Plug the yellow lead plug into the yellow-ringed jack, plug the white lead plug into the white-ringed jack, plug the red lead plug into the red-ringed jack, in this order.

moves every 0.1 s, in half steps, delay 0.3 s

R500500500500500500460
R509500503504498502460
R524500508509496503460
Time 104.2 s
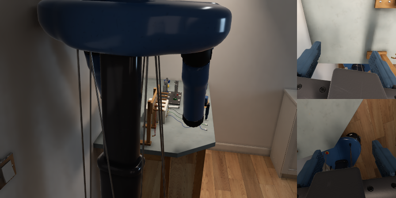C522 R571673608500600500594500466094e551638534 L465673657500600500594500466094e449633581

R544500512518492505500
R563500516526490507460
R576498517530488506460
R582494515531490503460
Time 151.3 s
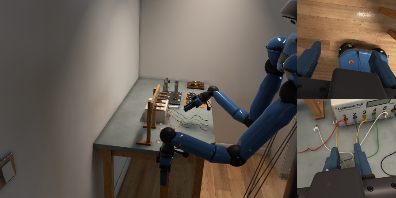C522 R565695686426566513517500599036e659684623 L521713519500600500525500597094e599673510

hold
hold
hold
hold
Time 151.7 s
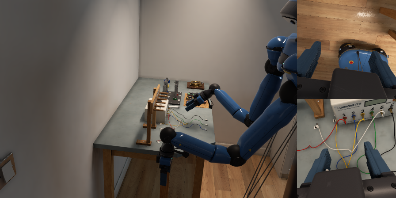C522 R567693686427567513517500599066e659684623 L521713519500600500525500597094e599673510

hold
hold
hold
hold
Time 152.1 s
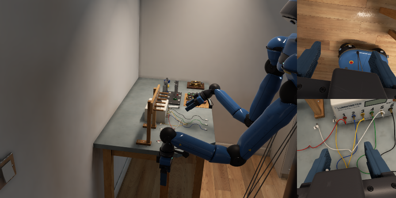C522 R567693686427567513517500599066e659684623 L521713519500600500525500597094e599673510

hold
hold
hold
hold
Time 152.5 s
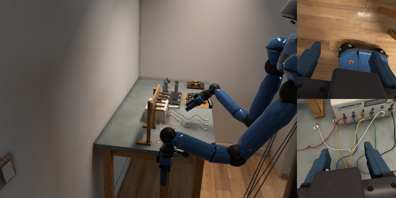C522 R567693686427567513517500599066e659684623 L521713519500600500525500597094e599673510

done
